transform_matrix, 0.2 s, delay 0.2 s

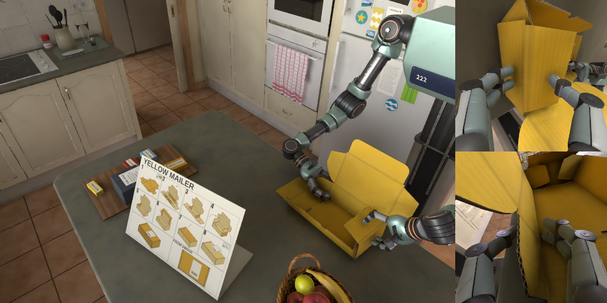R 438 -110 27, -5 95 -31, 99 0 -15, 35, tips 0 -27 146, 12 25 147, -12 25 147. L 510 111 78, 3 -66 -75, 2 -75 66, 52, tips 0 35 145, 12 -34 147, -12 -34 147. Base. Camera 1219 408 942, -41 -66 -63, -83 56 -4
right matrix: 0.147 0.988 -0.047 0.438 0.312 -0.001 0.950 -0.110 0.939 -0.155 -0.308 0.027; gripper: 0.035; thumb: 0.000 -0.027 0.146; index: 0.012 0.025 0.147; middle: -0.012 0.025 0.147
left matrix: 0.999 0.023 0.026 0.510 0.034 -0.747 -0.664 0.111 0.004 0.664 -0.748 0.078; gripper: 0.052; thumb: 0.000 0.035 0.145; index: 0.012 -0.034 0.147; middle: -0.012 -0.034 0.147
base: 0.000 0.000 0.000

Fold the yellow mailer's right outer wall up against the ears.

right matrix: 0.136 0.990 -0.037 0.438 0.308 -0.007 0.951 -0.152 0.942 -0.141 -0.306 0.040; gripper: 0.036; index: 0.012 0.026 0.147; middle: -0.012 0.027 0.146
left matrix: 0.999 0.023 0.024 0.511 0.033 -0.748 -0.663 0.110 0.002 0.664 -0.748 0.076; gripper: 0.049; thumb: 0.000 0.033 0.145
base: 0.000 0.000 0.001
